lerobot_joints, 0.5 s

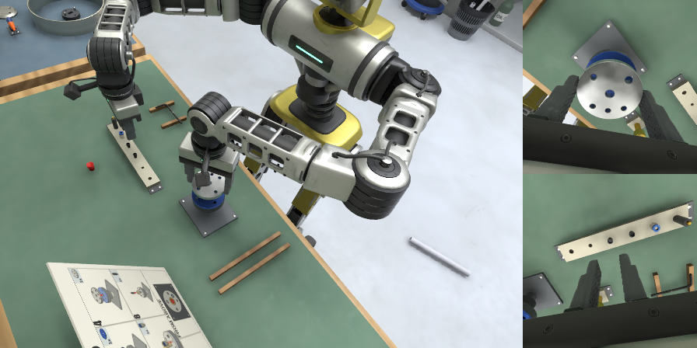R joints 80 51 -76 102 -95 97 -114, 449 -233 123, 0 0 -100, -27 -96 0, 24. L joints 97 16 -96 96 -84 85 -75, 412 8 129, 0 0 -100, 43 -90 0, 75. Torso joints 430. Base. Camera 699 308 756, -50 -31 -81, -67 73 14
{"right_j1.pos": 80.4, "right_j2.pos": 50.9, "right_j3.pos": -76.0, "right_j4.pos": 102.3, "right_j5.pos": -94.6, "right_j6.pos": 97.4, "right_j7.pos": -114.1, "right_grip.pos": 22, "left_j1.pos": 97.3, "left_j2.pos": 16.2, "left_j3.pos": -96.1, "left_j4.pos": 96.2, "left_j5.pos": -83.5, "left_j6.pos": 85.4, "left_j7.pos": -75.0, "left_grip.pos": 68, "t1.pos": 430.4, "forward.pos": 0.0, "left.pos": 0.0, "turn_left.pos": 0.0}

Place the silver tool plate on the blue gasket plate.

{"right_j1.pos": 80.3, "right_j2.pos": 51.0, "right_j3.pos": -76.0, "right_j4.pos": 102.3, "right_j5.pos": -94.6, "right_j6.pos": 97.4, "right_j7.pos": -114.1, "right_grip.pos": 22, "left_j1.pos": 96.3, "left_j2.pos": 16.0, "left_j3.pos": -96.8, "left_j4.pos": 96.4, "left_j5.pos": -84.7, "left_j6.pos": 84.5, "left_j7.pos": -74.0, "left_grip.pos": 59, "t1.pos": 430.5, "forward.pos": 0.0, "left.pos": 0.0, "turn_left.pos": 0.0}
